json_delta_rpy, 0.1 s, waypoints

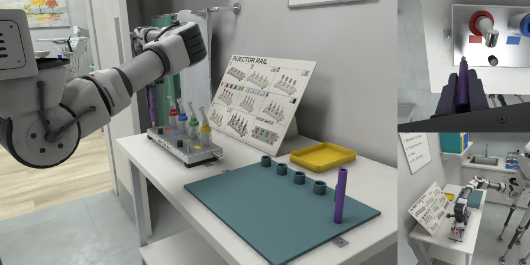R 672 412 121, 0 0 -100, 12 -99 0, 14. Base. Camera 155 -544 370, 57 76 -32, 79 -61 -5

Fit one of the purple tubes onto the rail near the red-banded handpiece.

{"arm": {"position": {"x": -0.2, "y": 0.1, "z": -10.4}, "rotation": {"roll": 0.4, "pitch": -0.2, "yaw": -0.6}, "grip": 0.09}, "base": {"forward": -0.4, "left": -0.4, "turn_left": 0.0}}
